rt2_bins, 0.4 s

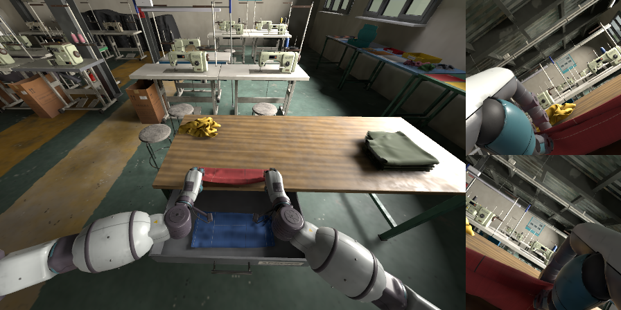R 622 -161 876, 70 -2 -71, 71 -2 70, 0, tips 21 50 154, 28 68 155, 6 64 155. L 627 153 877, 71 -2 -70, -70 1 -71, 0, tips 23 -53 152, 30 -72 153, 5 -63 154. Base. Head 0 45. Camera 182 0 1472, 71 0 -71, 0 -100 0

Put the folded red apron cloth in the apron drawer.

0 141 129 157 130 153 130 255 128 128 128 128 128 128 128 128 128 144 128 157 130 153 128 255 128 128 128 128 128 128 128 128 128 128 128 128 128 128
